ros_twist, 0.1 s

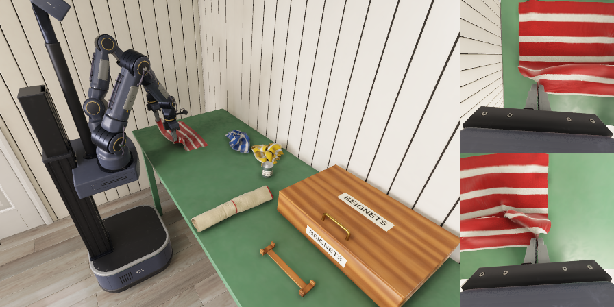R 394 -59 87, 6 0 -100, 0 -100 0, 3. L 391 249 86, 6 0 -100, 1 -100 0, 3. Base. Camera 19 -1288 794, 43 72 -55, 85 -52 -1

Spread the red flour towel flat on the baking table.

right_twist: {linear: {x: -0.059, y: -0.001, z: -0.065}, angular: {x: 0.02, y: 0.08, z: 0.00}}
right_gripper: {position: 0.003}
left_twist: {linear: {x: -0.062, y: 0.004, z: -0.066}, angular: {x: -0.03, y: 0.05, z: -0.04}}
left_gripper: {position: 0.000}
cmd_vel: {linear: {x: 0.000, y: 0.000}, angular: {z: 0.00}}
